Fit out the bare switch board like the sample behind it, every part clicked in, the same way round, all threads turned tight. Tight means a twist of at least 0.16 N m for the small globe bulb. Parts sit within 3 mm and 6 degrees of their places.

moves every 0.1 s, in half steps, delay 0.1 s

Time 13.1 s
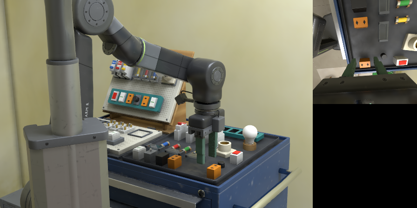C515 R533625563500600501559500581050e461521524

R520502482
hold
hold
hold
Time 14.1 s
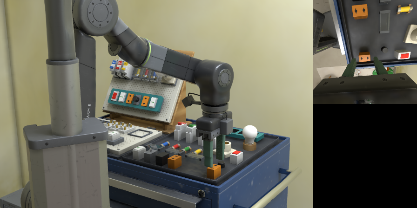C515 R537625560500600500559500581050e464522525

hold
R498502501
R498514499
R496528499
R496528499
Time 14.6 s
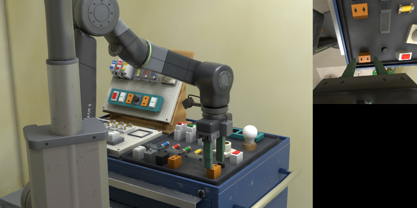C515 R537628560500600500559500581050e464522525

R498520499
hold
R498502499
hold
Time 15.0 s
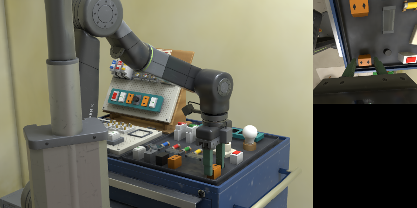C515 R537632560500600500559500581050e466523526

hold
R498498501500500500460
R498498501500500500460
R498500501500500500460
hold
R498498501500500500464
hold
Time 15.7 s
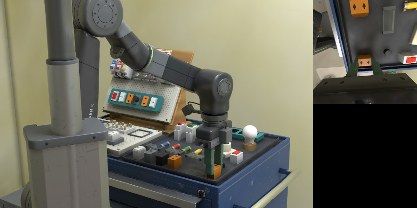C515 R537632560500600500559500581035e466523526

R496496501
R484476511
R467456524
R445456542
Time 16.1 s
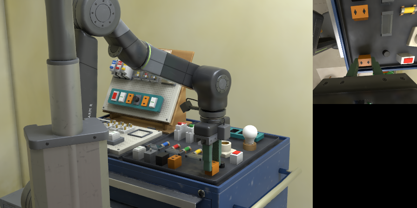C515 R534628562500600500559500580035e465522526

R429464559
R420470565
R419472566
R418472564
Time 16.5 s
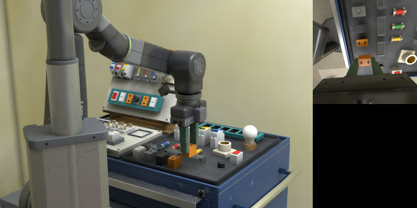C515 R519620575501600500559500581035e455520523

R419470566
R419470566
R419472566
R417474566
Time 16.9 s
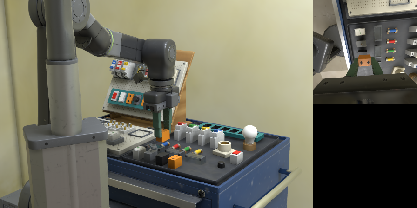C515 R501614590501600500559500581035e449519522

R417474566
R417478566
R417482566
R417490568
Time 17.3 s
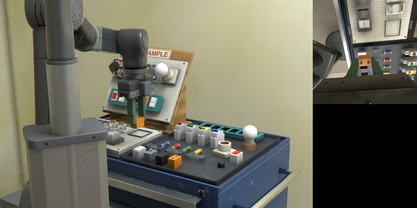C515 R483609604501600500559500581035e446520524

R417498568
R420514565
R427530559
R446544544
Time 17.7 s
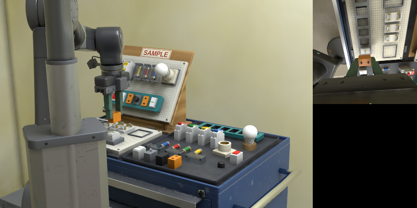C515 R465610619501600500559500581035e443521533

R468552525
R484548511
R494536502
R499520498
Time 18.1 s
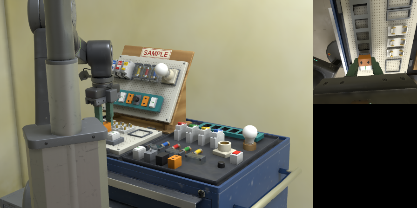C515 R458621625500600500559500581035e441524541

hold
hold
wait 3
R501498496
hold
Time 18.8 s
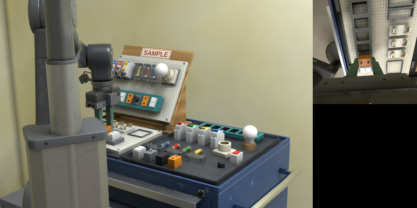C515 R458622624500600500559500581035e441524542

hold
hold
R498502499
R498506499
R499510498
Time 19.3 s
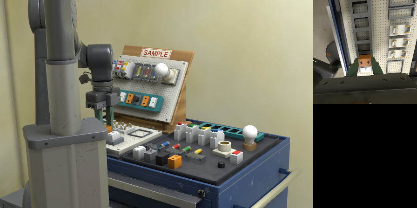C515 R458623624500600500559500581035e441524542

R499512498
R499518498
R499524498
R499532498
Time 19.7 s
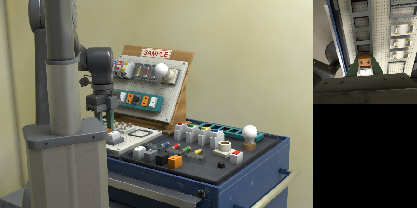C515 R458625624500600501559499581035e441524543

R499538498
R499534498
R499528498
R499512498
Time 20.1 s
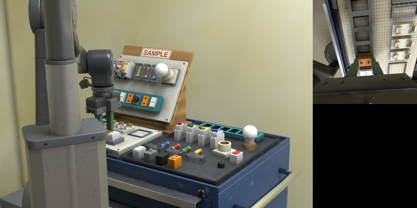C515 R458627624500600501559499581035e441524544

R499496498
R499494498
R499492498
hold
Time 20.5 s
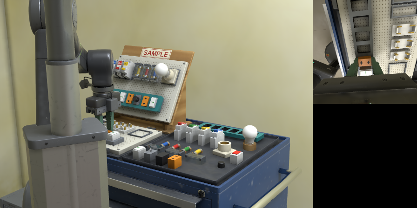C515 R458627624500600501559499581035e441525544

hold
R499492498500500500515
hold
hold
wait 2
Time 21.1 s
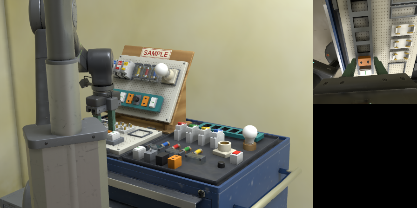C515 R458626624500600501559499581050e441524543

hold
R503484495
R508456490
R524444473
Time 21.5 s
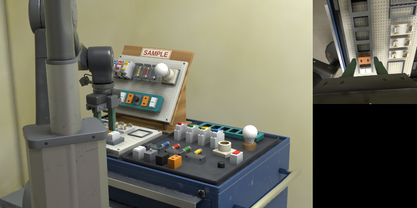C515 R459624624500600500559500581050e442524543

R550452449
R571474433
R577498427
R577514427
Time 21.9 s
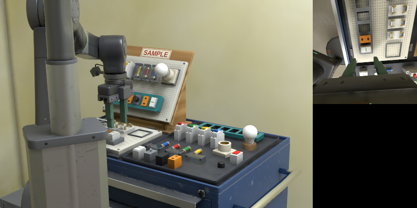C515 R471615613500600501559500581050e444521532

R578524429
R571526433498498499500
R559524442
R546520456
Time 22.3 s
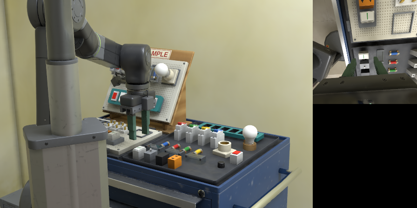C515 R488620598500600500559500581050e447520526

R535516468
R521510478
hold
hold
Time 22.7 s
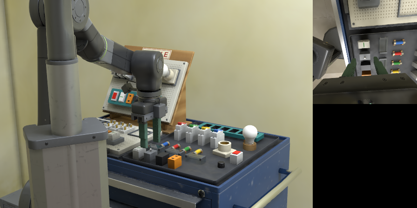C515 R494623591500600500559500581050e449520525

hold
hold
hold
R498500501
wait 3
R499522498
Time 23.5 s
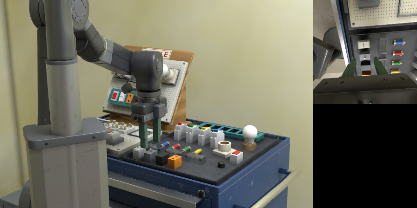C515 R494623592500600500559500581050e449520525

R499542498
R498540499500502500500
R498526499
R498512499
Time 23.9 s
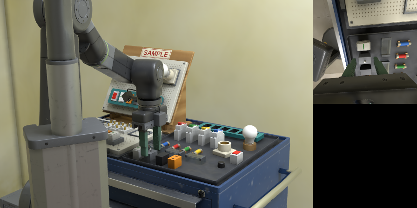C515 R494630592500600500559500581050e450520528

hold
hold
R499498498502500499460
R499498498502500499460
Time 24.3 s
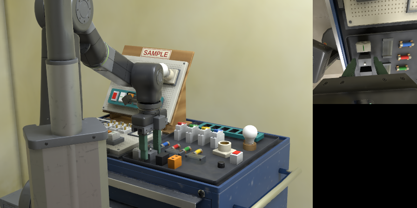C515 R494632592500600500559500581050e450521529

R498498499500500500460
R498500501
hold
R499500498500500500490
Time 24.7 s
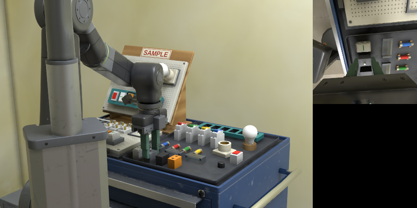C515 R494632592500600500559500581035e450521529

R499494498500500500490
R499468498500500500490
R496440501
R484424511
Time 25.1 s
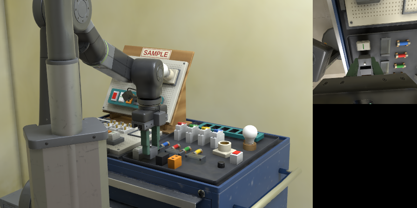C515 R494627591500600500559500581035e450520527

R470424525
R448448545
R428474563
R420490570
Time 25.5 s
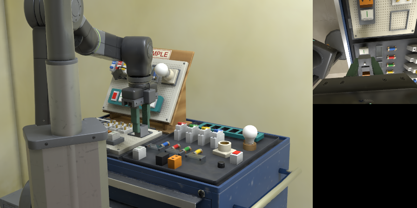C515 R486613599501600500559500581035e446519523

R418494570
R420494570
R420494570
R422502569
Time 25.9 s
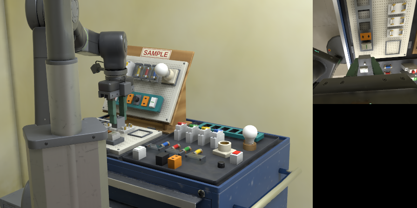C515 R468612615501600500559500581035e444521530

R424512564
R440528552
R460538534
R481540515
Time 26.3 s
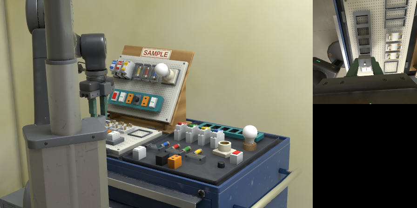C515 R453616628500600500559500581035e440524542

R495536504
R499520498
hold
hold
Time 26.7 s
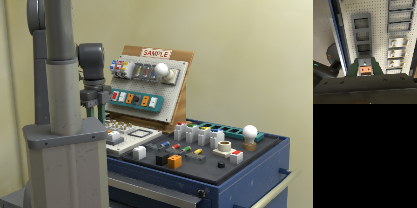C515 R451622630500600500559500581035e439525546

hold
hold
R501498496
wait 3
R499502498
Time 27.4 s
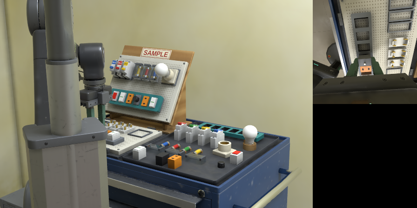C515 R452622629500600500559500581035e439525546

R499506498
R499510498
R499514498
R499518498
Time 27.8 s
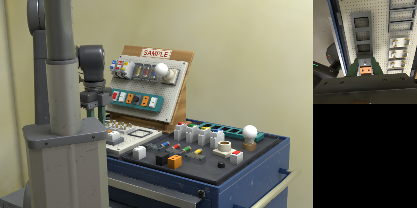C515 R452624629500600500559500581035e439525546

R499526498
R499532498
R499538498
R499534498
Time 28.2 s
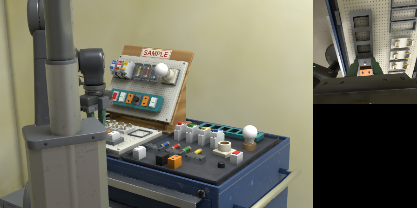C515 R452627629500600501559499581035e439526548

R499530498
R499514498
R499498498
R499496498
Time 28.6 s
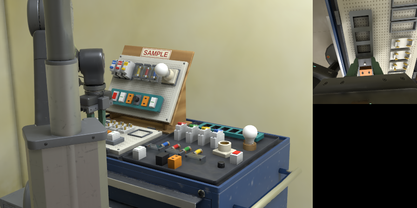C515 R452627629500600501559499581035e439526548

R499494498
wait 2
R499494498498500501515
hold
R499494498500500500500
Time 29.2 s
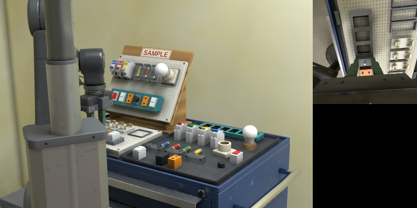C515 R452627629500600500559500581035e439526547

hold
hold
hold
R503486495
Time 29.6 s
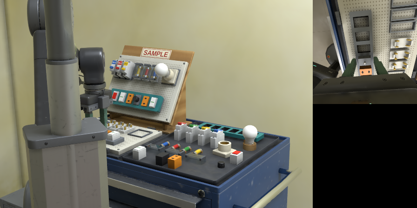C515 R452626629500600500559500581050e439526547

R508460492
R524450475
R551462453
R570480437
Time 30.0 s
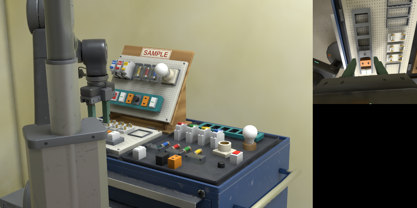C515 R456618626500600500559500581050e440524543

R577496433
R577504433
R577508433
R577508431
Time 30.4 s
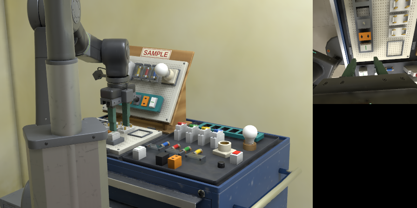C515 R473617611500600501559500581050e444521532

R577508431
R577508433499498498500
R577506433
R575508434
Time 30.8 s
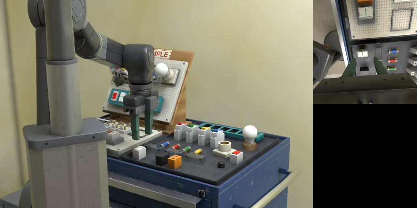C515 R491619596500600501558500581050e447520526

R574508436
R567508442
R555512452
R540516464
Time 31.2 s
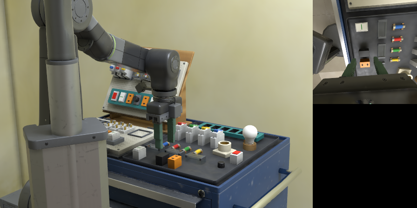C515 R506621583500600501558500581050e450520523

R525522479
R511518489
R503508495
hold
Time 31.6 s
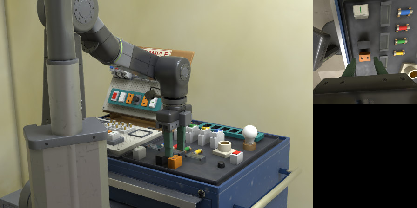C515 R512626579500600500558500581050e453520524

hold
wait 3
R496500501
hold
hold
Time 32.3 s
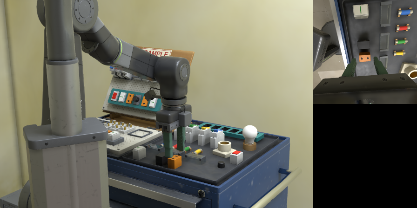C515 R511626579500600500558500581050e453520524

hold
R498514499
R498528499500502500500
R498528501
R500520500
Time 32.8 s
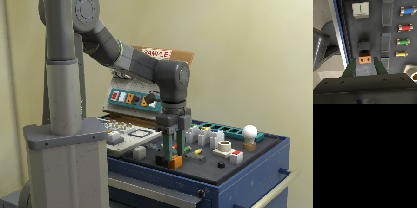C515 R511629579500600500559500581050e454520525

hold
R498502499
hold
hold
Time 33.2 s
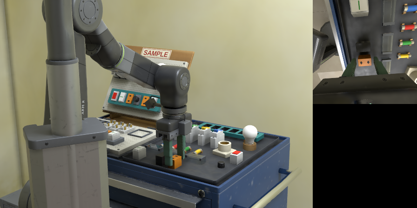C515 R511632579500600500559500581050e455521527

R498498499500500500460
R498498499500500500460
R498498499500500500460
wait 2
R500500500500500500465
R500494500
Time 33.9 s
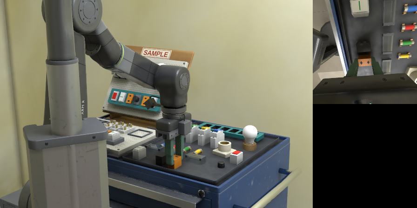C515 R511632579500600500559500581035e455521527

R498470499
R494444502
R481428514
R464428528
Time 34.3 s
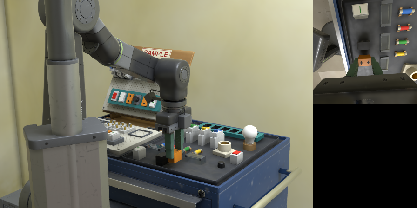C515 R511625579500600500559500581035e453520524

R444448544
R427472557
R420486565
R420492565
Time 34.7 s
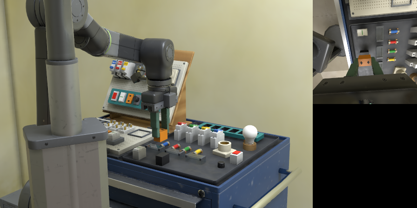C515 R499614589501600500559500581035e448519521

R422496565
R422496565
R420496563
R420496563
